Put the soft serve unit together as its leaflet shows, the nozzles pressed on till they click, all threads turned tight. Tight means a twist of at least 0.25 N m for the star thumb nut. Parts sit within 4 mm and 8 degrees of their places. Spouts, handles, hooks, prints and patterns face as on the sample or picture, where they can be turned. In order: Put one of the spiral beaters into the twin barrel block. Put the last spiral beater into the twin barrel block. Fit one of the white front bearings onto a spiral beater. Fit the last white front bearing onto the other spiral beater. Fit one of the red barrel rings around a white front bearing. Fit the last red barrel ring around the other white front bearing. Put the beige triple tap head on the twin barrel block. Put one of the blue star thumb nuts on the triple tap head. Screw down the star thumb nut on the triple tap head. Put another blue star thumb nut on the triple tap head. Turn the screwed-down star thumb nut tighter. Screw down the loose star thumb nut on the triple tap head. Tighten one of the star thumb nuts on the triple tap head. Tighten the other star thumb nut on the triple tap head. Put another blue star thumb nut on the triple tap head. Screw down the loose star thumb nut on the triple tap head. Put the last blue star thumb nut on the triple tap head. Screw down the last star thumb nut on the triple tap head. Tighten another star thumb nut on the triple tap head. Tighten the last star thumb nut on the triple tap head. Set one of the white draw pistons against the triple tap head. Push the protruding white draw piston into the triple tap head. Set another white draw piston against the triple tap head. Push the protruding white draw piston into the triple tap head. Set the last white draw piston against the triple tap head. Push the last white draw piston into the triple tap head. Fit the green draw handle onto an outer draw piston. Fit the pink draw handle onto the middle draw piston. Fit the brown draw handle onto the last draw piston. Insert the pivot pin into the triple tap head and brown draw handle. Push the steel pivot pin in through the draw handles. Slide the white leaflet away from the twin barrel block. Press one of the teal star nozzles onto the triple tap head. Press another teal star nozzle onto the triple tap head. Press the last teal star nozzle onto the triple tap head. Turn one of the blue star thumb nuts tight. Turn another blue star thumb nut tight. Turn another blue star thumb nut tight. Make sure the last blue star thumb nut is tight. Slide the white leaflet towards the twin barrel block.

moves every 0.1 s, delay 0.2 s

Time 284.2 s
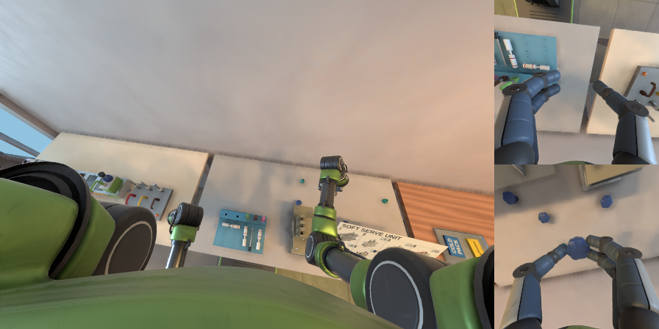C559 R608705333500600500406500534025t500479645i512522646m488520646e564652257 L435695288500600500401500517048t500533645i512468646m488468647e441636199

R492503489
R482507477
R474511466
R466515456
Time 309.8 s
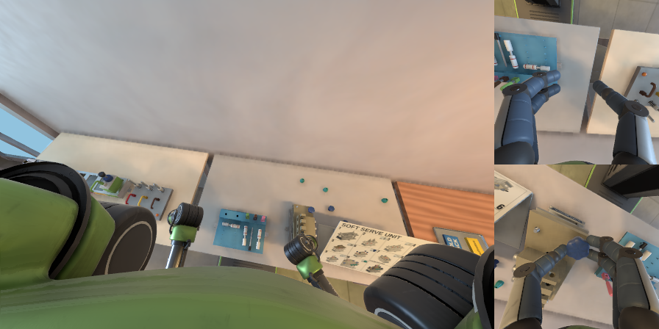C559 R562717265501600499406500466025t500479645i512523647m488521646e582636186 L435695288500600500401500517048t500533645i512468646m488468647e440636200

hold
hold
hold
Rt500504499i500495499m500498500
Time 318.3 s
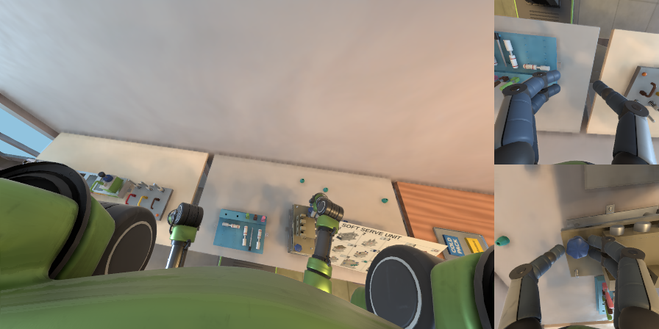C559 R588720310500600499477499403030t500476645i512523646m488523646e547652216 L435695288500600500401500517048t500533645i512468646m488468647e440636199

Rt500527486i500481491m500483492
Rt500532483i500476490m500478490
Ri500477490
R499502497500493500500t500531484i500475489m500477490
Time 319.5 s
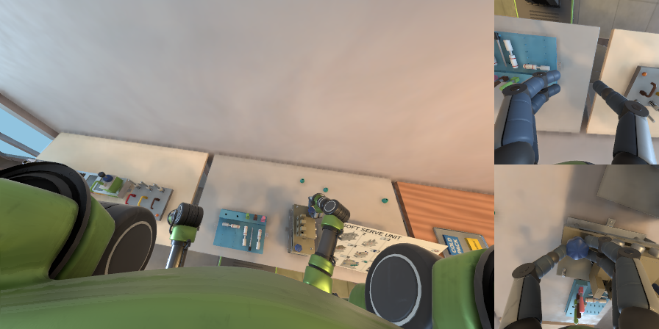C559 R588721310500600499519499402023t500479644i512520646m488518645e547653220 L435695288500600500401500517048t500533645i512468646m488468647e440636199

R500501498500462501500
R500501498500462501500
R500501498500462501500
R500501498500462501500
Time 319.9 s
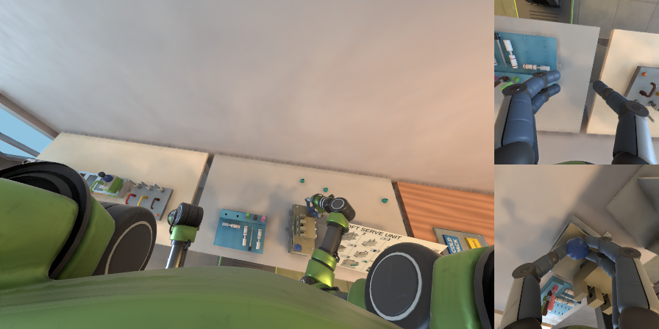C559 R588721310500600500556499417023t500479644i512520646m488518645e549654225 L435695288500600500401500517048t500533645i512468646m488468647e440636199

R500501499500463501500
R500502499500463501500
R500501499500463501500
R500501499500462501500
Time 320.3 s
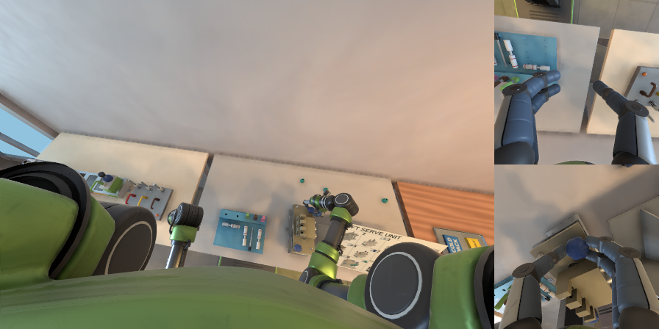C559 R588721310500600500584499446023t500479644i512520646m488518645e553655231 L435695288500600500401500517048t500533645i512468646m488468647e440636199

R500501499500462501500
R500501499500468501500
hold
hold
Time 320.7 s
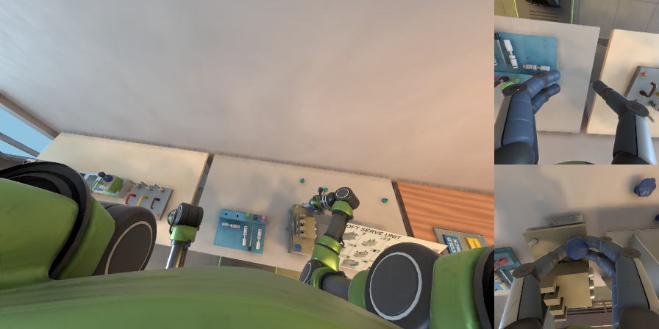C559 R588721310500600500599499483023t500479644i512520646m488518645e557655236 L435695288500600500401500517048t500533645i512468646m488468647e440636199

hold
hold
hold
R500500500500500500500
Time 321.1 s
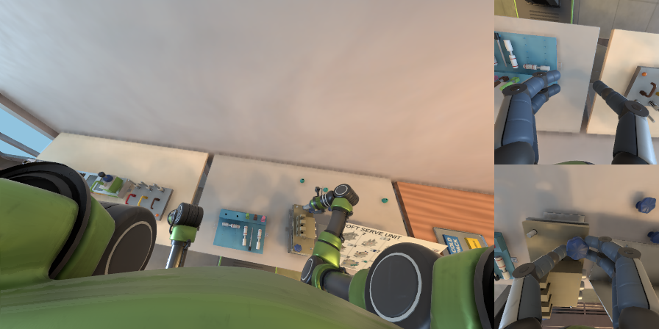C559 R588721310500600500600500500023t500479644i512520646m488518645e558655238 L435695288500600500401500517048t500533645i512468646m488468647e440636199

hold
hold
hold
R500500500500500500500
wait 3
R500501500501499501500t500522491i500481493m500484494
R500501500501498501500t500507498i500494499m500495499
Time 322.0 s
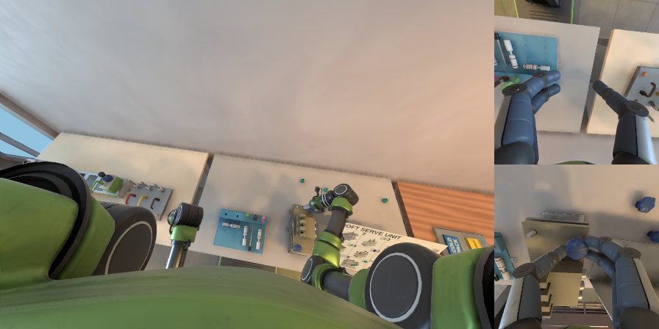C559 R588721310501600499600499500023t500479644i512520646m488518645e558655238 L435695288500600500401500517048t500533645i512468646m488468647e440636199

Rt500499500i500501500m500501500
Rt500498500i500502500m500502500
R500501499500499499500t500497500i500503500m500503500
R501500499500500499500t500496500i500505500m500505500
R502499499500501497500t500485500i500515500m500516500
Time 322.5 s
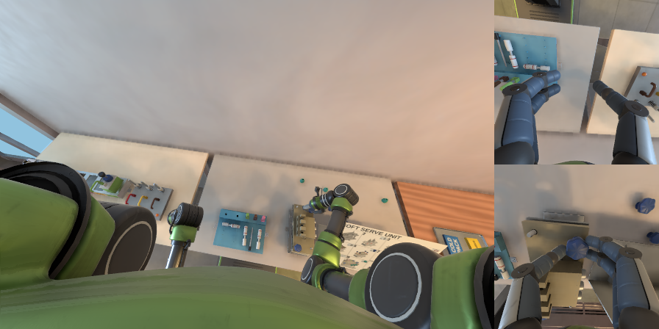C559 R588721310501600500600499501027t500477644i512522646m488520646e558655239 L435695288500600500401500517048t500533645i512468646m488468647e440636199

R503497499500502496500t500477501i500522501m500523501
R504496499500502495500t500472501i500527501m500528501
R505495499500503494500t500472500i500528500m500529500
R506494498500503493500t500472500i500524500m500527500
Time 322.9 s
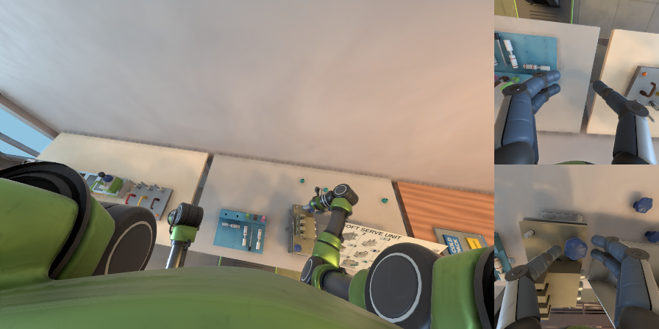C559 R588721309503600499600497500051t500465645i512534646m488533646e558655238 L435695288500600500401500517048t500533645i512468646m488468647e440636199

R507494498500504492500t500480500i500519500m500523499
R508494498500504491500t500487500i500515500
R508494498500505491500
R508494498500505490500i500504499
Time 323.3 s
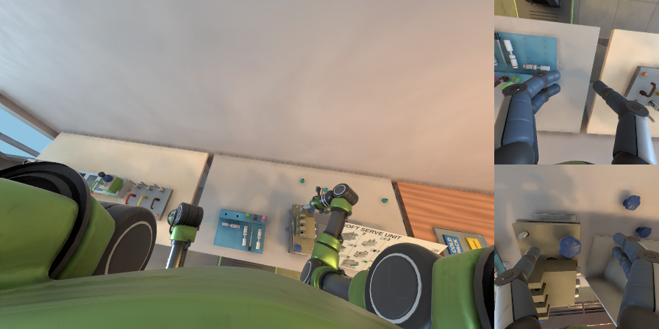C559 R590719309510599499599490497117t500431646i512564647m488566647e557655236 L435695288500600500401500517048t500533645i512468646m488468647e440636199

R508493498500505490500
R508493498499505490500
R509493498499504490500
R509494499499504491500
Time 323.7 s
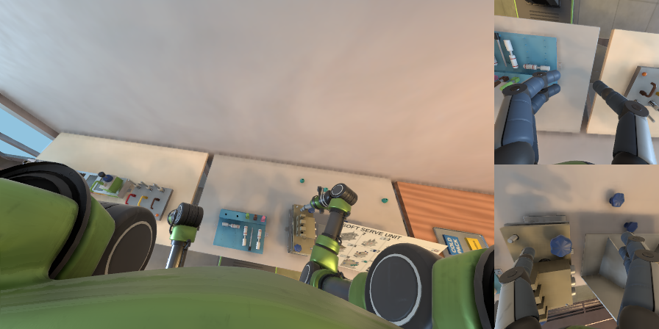C559 R593717309521598498597479491126t500426646i512572647m488573646e555655234 L435695288500600500401500517048t500533645i512468646m488468647e440636199

R508495498500504491500
R508496498
R508497497500502496500
R509499488
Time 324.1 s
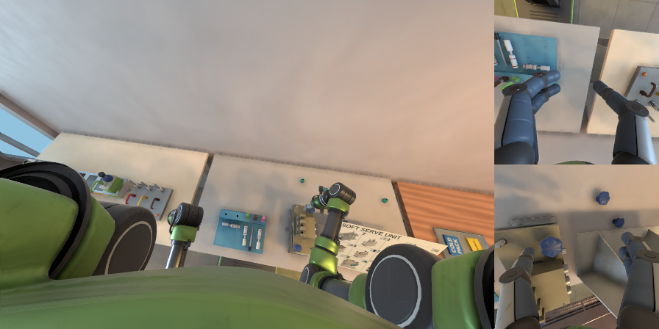C559 R596716308531595495594469487126t500426646i512573646m488573646e555655233 L435695288500600500401500517048t500533645i512468646m488468647e440636199

R511499480
R517500478
R525500484
R529500498t500503501
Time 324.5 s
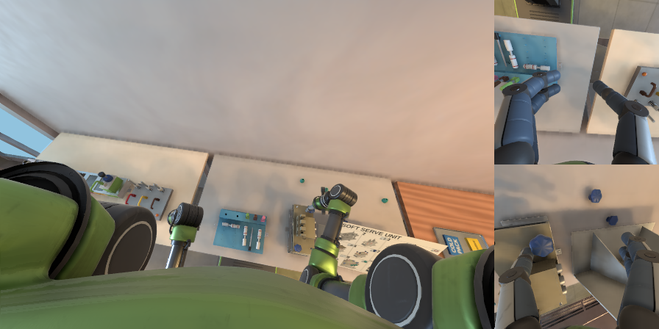C559 R599715305534594495593466485126t500424645i512573646m488573646e554655231 L435695288500600500401500517048t500533645i512468646m488468647e440636199

R528499512
R519499525t500504501
R509499532t500503501
R502500529
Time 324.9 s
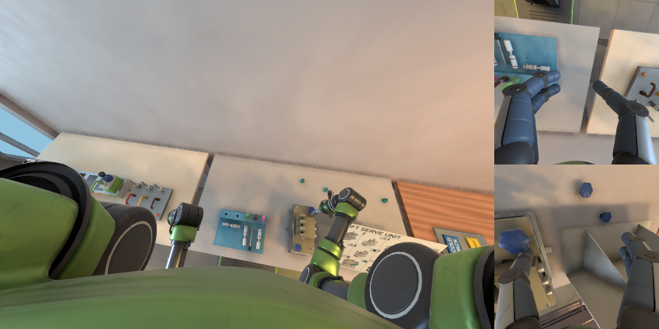C559 R607715302533594494593466486126t500425645i512573646m488573646e555655234 L435695288500600500401500517048t500533645i512468646m488468647e440636200

R500500519t500496499
Rt500495498
R500499503
hold
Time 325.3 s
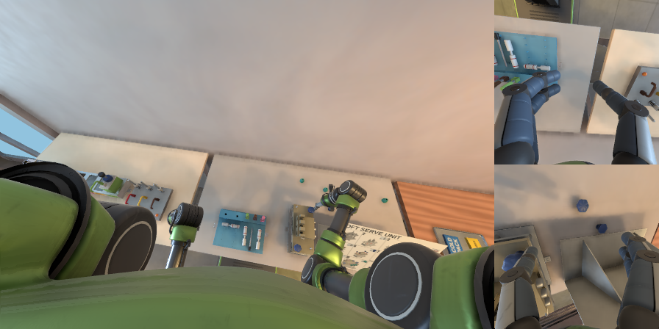C560 R609715310534594495593466486126t500429647i512573646m488573646e558655239 L435695288500600500401500517048t500533645i512468646m488468647e439636199

hold
hold
hold
hold
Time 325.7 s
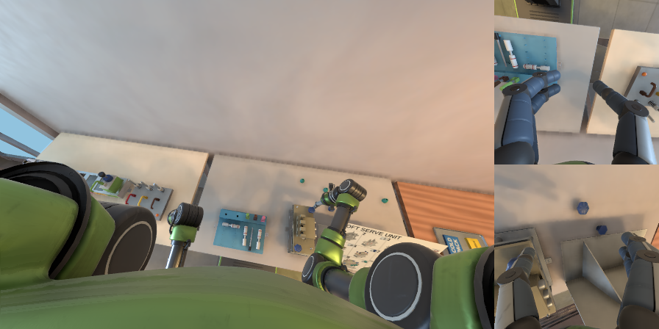C559 R610715311534594495593466485126t500426645i512573646m488573646e559655240 L435695288500600500401500517048t500533645i512468646m488468647e440636199

R504494503
R509489506500498499500
R513484508502490497500
R513483508503480494500
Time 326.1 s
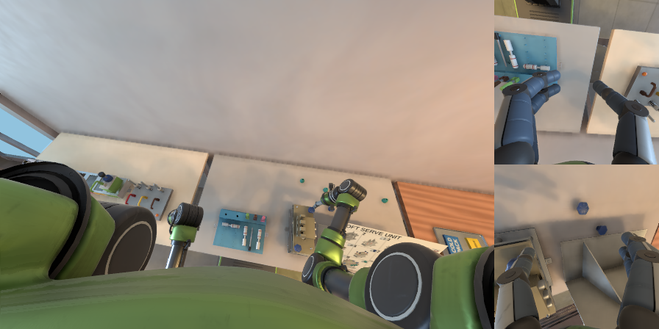C559 R610715311534594495593466485126t500426645i512573646m488573646e559655240 L435695288500600500401500517048t500533645i512468646m488468647e440636199

R508483504504470490500
R502483499503463487500
R494486493501459486500
R488488488498457486500
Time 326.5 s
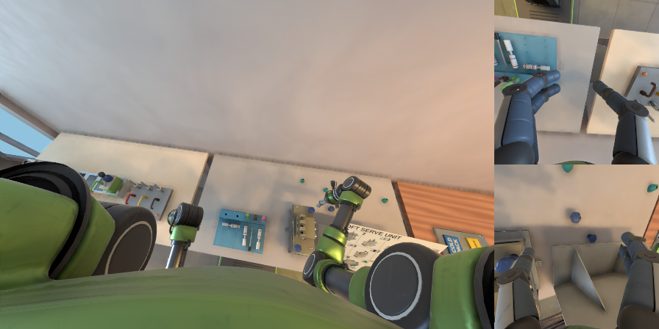C559 R614710314539592504592461501126t500426645i512573646m488573646e560655241 L435695288500600500401500517048t500533645i512468646m488468647e440636199

R482492484496456486500
R478495481494456487500
R475497479492456488500
R473498478490456490500
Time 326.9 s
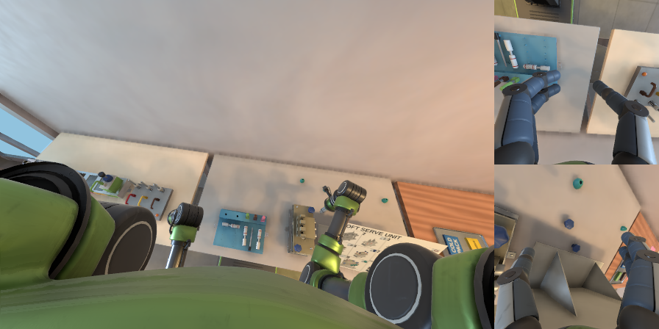C559 R612705312546585523575448540126t500426645i512573646m488573646e554655233 L435695288500600500401500517048t500533645i512468646m488468647e440636199

R471499476488456491500
R470499475487456493500
R469500474485456495500
R468500473485456497500
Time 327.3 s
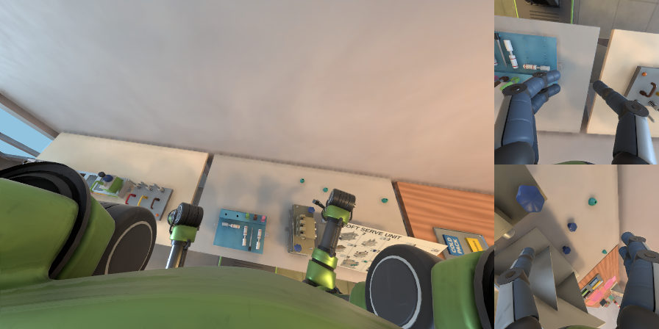C559 R603705306541583537540447575126t500426645i512573646m488573646e549653221 L435695288500600500401500517048t500533645i512468646m488468647e440636199

R467500471484456499500
R466500470484457501500
R465500468485457503500
R465500466485457504500
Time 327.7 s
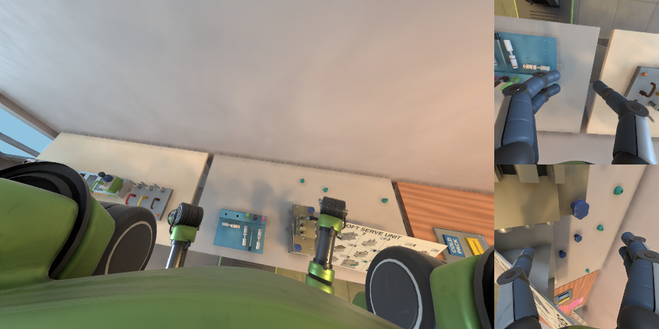C559 R593705297526588540496459591126t500426645i512573646m488573646e547651211 L435695288500600500401500517048t500533645i512468646m488468647e440636199

R464500464487456506500
R463500462488456507500
R461500459489455508500
R460501457491455509500
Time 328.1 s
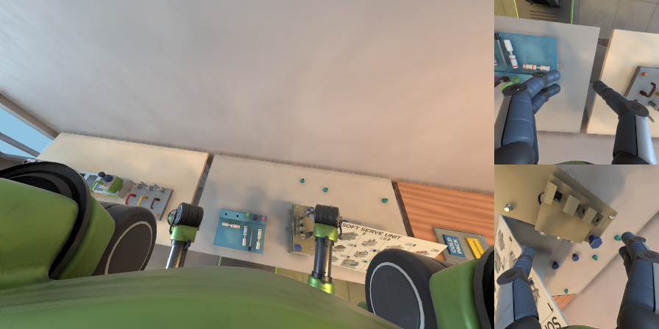C559 R581705287504595532454473585126t500426645i512573646m488573646e547648201 L435695288500600500401500517048t500533645i512468646m488468647e440636200

R460502455493455510500
R460502454494455510500
R461503454496455509500
R462504456498455508500
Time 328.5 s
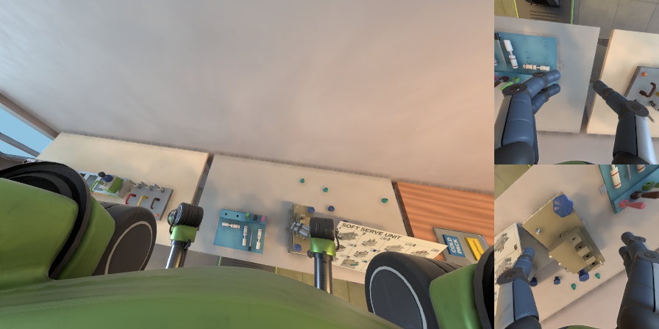C559 R567705273482597519421475555126t500426645i512573646m488573646e548641188 L435695288500600500401500517048t500533645i512468646m488468647e440636200

R466507460500454506500
R470508465501455505500
R478510474501459503500
R486511483501465502500
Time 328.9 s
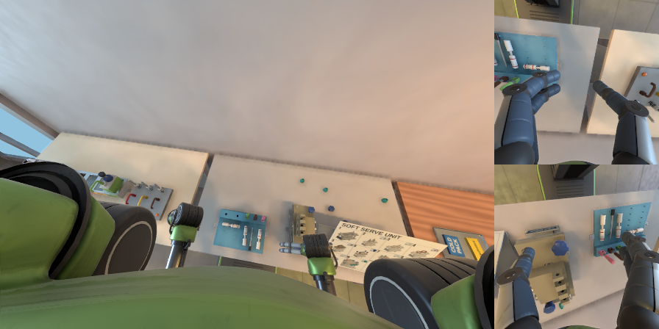C559 R555707259468595502406468511126t500426645i512573646m488573646e560632175 L435695288500600500401500517048t500533645i512468646m488468647e440636200

R492513492500476501500
R496513497500486501500
R498511499
R499507500
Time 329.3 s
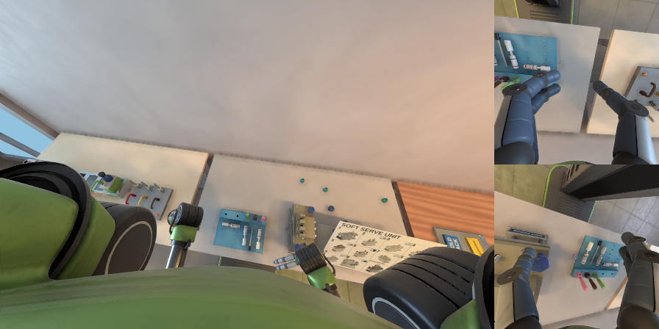C559 R548710252468594490410466472126t500426645i512573646m488573646e579628175 L435695288500600500401500517048t500533645i512468646m488468647e440636200

hold
hold
hold
R500500501
